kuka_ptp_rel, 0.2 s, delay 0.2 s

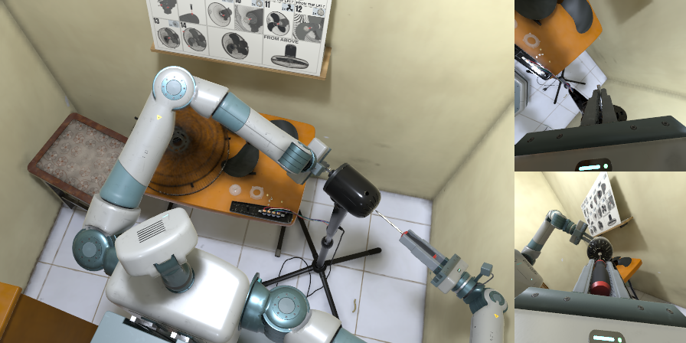R joints 79 105 -104 100 6 70 -78, 410 -492 994, 44 90 -4, 70 -37 -61, 30. L joints 118 -4 -107 104 -99 59 -1, 550 -207 981, 44 -25 -86, 78 -37 50, 7. Torso joints 626. Base. Camera -102 -276 2259, 40 18 -90, 35 -94 -3

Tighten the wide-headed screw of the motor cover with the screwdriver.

R: PTP_REL {A1 4.29, A2 0.57, A3 -2.83, A4 0.17, A5 -1.58, A6 -0.28, A7 -21.03}
R: GRIP(0.0)
L: GRIP(0.2)
